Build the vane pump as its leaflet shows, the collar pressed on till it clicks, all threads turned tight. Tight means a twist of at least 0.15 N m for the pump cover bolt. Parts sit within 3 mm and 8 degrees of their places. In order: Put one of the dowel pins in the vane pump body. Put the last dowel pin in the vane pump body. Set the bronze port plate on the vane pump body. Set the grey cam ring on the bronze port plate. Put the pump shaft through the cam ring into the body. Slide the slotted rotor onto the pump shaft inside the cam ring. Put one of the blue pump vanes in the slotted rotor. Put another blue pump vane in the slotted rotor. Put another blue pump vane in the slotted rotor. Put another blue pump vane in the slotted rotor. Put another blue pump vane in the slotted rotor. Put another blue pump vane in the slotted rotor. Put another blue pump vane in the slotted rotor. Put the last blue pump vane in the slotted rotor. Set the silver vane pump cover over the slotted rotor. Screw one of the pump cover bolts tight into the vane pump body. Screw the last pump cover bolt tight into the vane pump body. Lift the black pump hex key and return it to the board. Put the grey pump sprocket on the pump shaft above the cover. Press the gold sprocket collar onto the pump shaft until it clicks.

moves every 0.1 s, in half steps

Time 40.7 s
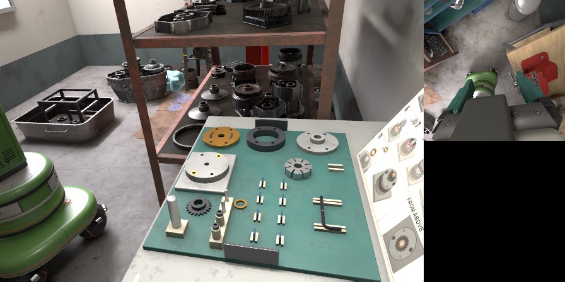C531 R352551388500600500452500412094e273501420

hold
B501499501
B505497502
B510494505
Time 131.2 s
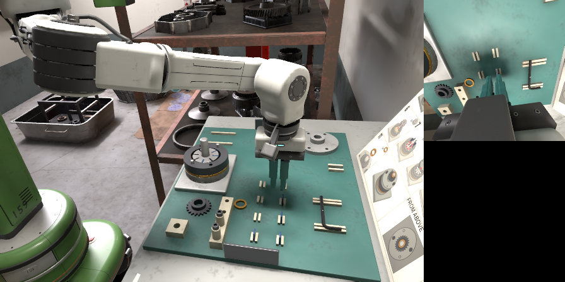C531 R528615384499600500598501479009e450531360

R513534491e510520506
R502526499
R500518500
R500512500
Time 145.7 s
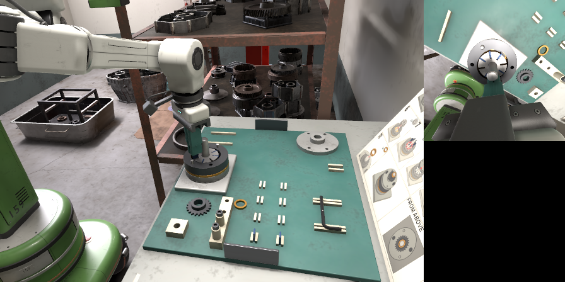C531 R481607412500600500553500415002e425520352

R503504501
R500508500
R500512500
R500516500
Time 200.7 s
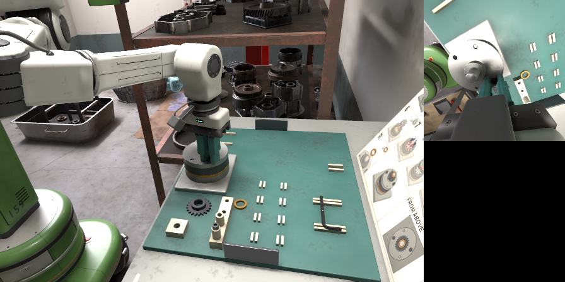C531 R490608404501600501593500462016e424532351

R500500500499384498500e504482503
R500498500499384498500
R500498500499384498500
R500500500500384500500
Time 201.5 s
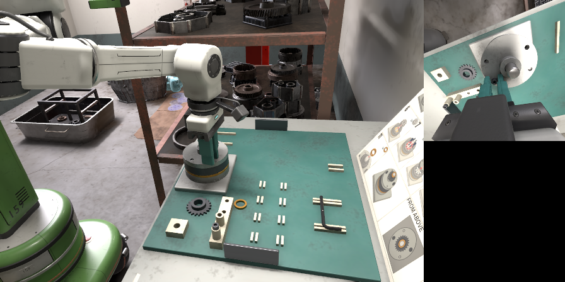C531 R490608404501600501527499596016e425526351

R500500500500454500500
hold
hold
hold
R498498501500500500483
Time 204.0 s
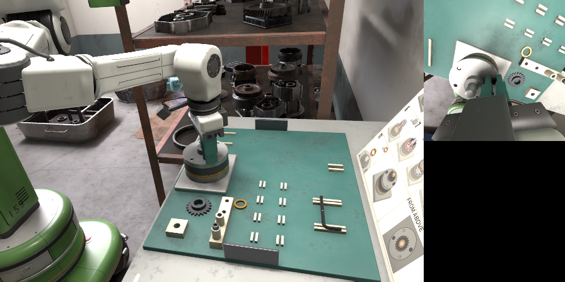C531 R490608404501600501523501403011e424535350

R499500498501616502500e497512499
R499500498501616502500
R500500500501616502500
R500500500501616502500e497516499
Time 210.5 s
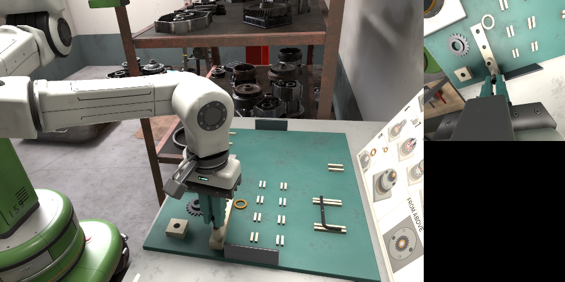C531 R493609357500600500592500461011e408538347

R500456500
R500446504500494500500
R500424509500484500500
R496418527500460500500
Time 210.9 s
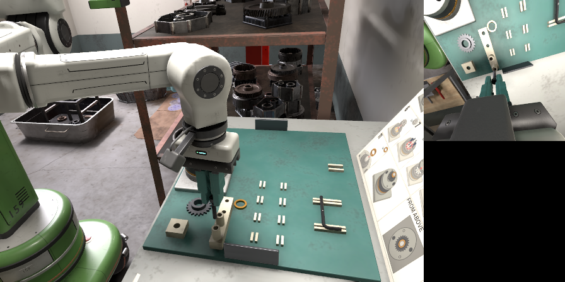C531 R493596359500600500595500469011e408531347

R493422551500426500500e502454504
R490438573500404500500e502460504
R490458582500396500500e508480503
R490476589501394502500e517496502
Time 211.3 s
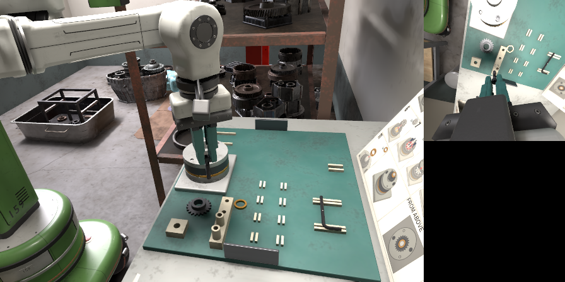C531 R491584374500600499593500537012e408524348

R489484591501394502500e522496504
R488490594500394500500e524502503
R489494596502394499500e532504506
R489496596503394501500
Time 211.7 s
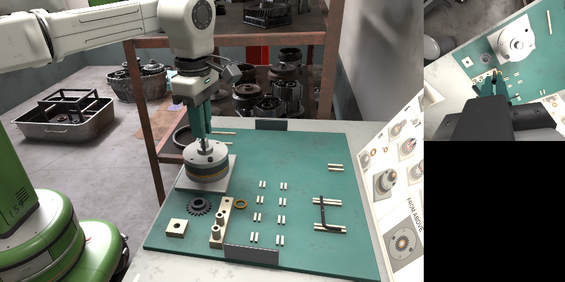C531 R488583394500600500541500591012e413524349

R488500594501394502500
R490502593500396500500e550512510
R489506591500396500500e554512513
R489510587500396500500e555516514
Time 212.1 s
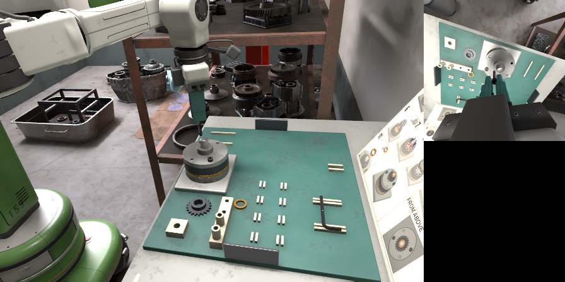C531 R485583413500600499466501594012e424526351

R490518582501396502500e559520519
R492528567501408502500e549522515
R494540546502430499500
R495544525502458499500
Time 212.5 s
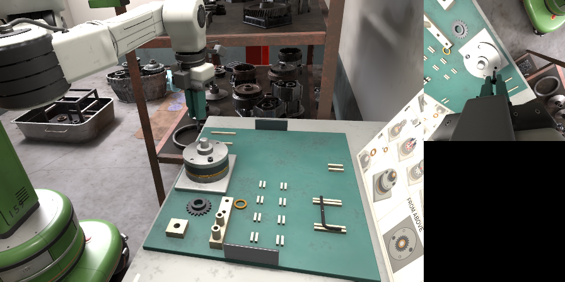C531 R484590425500600500419500559012e434531354

R498536510500482500500
R499526503
R500520500
R500514500
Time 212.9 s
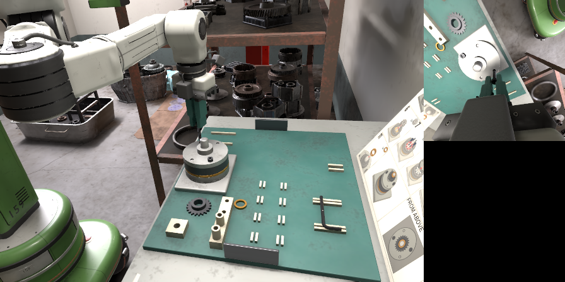C531 R484596426500600500416500555012e435536355

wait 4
R500500500
hold
hold
hold
R500502500500496500500
R500504500499492498500
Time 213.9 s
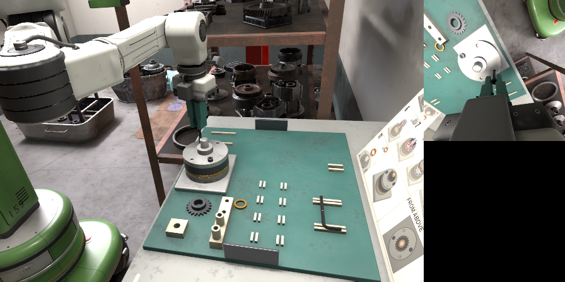C531 R484597426500600500416500554012e435537355

R500506500499492498500
R500508500
R500516500
R498524501
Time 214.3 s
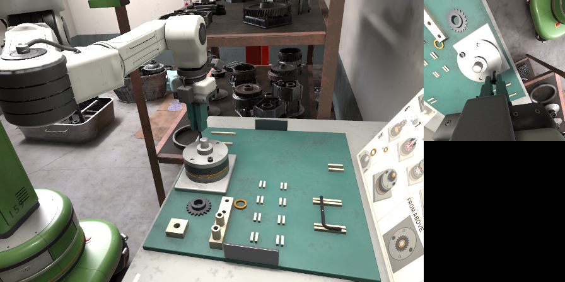C531 R484599426501600499414501551012e435538355

R498530501
R500534500
R500532500
R500526500
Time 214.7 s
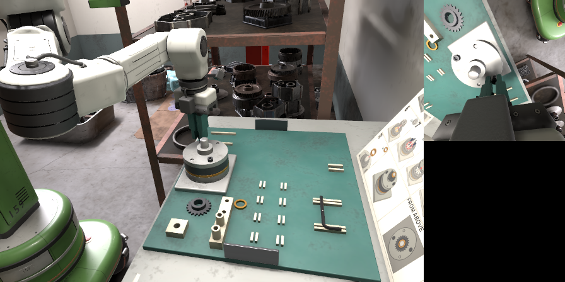C531 R484606426501600499414501551012e435543355

R500514500
R500504500
hold
hold
R500502500502546499500
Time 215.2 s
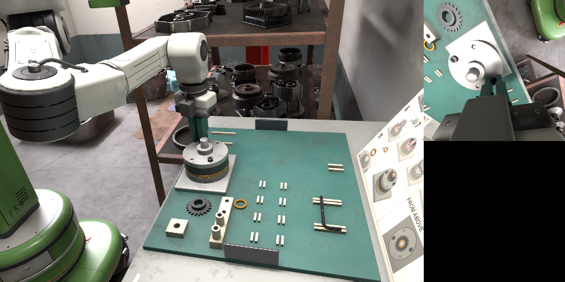C531 R484607426501600499416501554011e435544355

R500502500502594499500
R499502498500614500500e496524502
R499502498500616500500
R499502498502616499500
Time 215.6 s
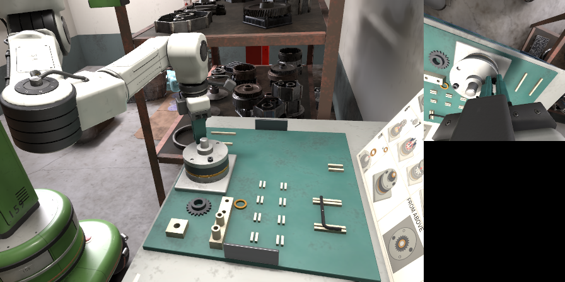C531 R484607426501600500480500598012e434549355

R500502500502616499500
R500502500500616500500e500522504
R500502500500618500500
R499502498500618500500
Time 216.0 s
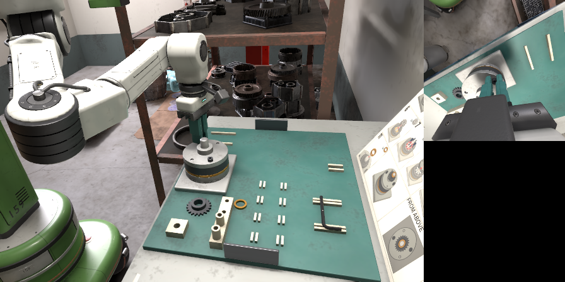C531 R484607426501600500560500580012e433554356

R499502498502616499500
R499502498502616499500e495516503
R500502500500616500500e500490496
R500502500500616500500e504490500
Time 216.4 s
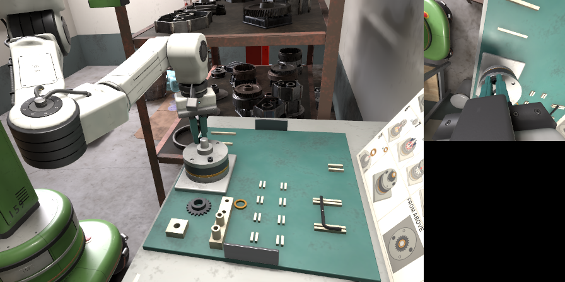C531 R484607426501600499599499510012e433556357

R499502498500616500500
R499502498502616499500e498500501
R499502498502618499500e498488496
R499502498502618499500
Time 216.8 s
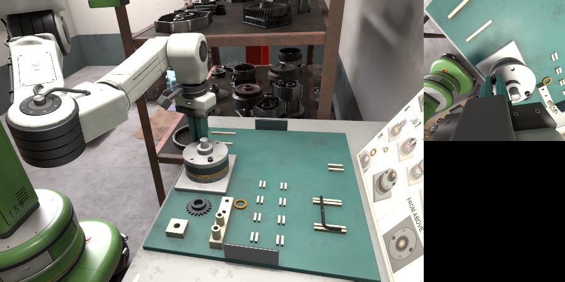C531 R484607426501600500574499433012e433556356

R499500498500616500500e497518504
R500500500500616500500e501492497
R500500500500616500500e503484496
R501500497502616499500
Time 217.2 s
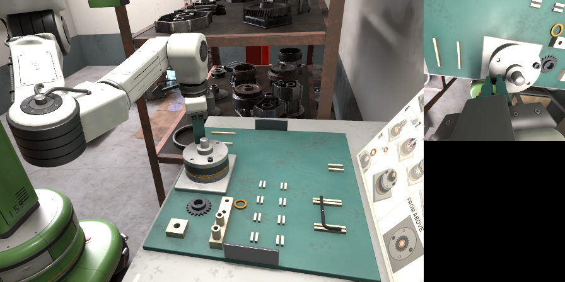C531 R484607426501600499500499400012e433555356

R501500497502616499500e496522505
R501500497502616499500e500494500
R500500500500614500500e503484496
R500500500500614500500
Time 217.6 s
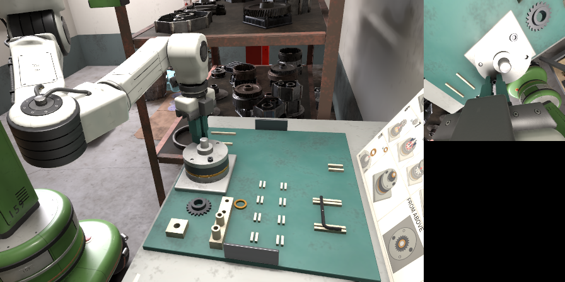C531 R484607426500600499426500433012e433556357

R499500498502616499500
R501500497502616499500e494528505
R501500497500608500500
R501500497500568500500
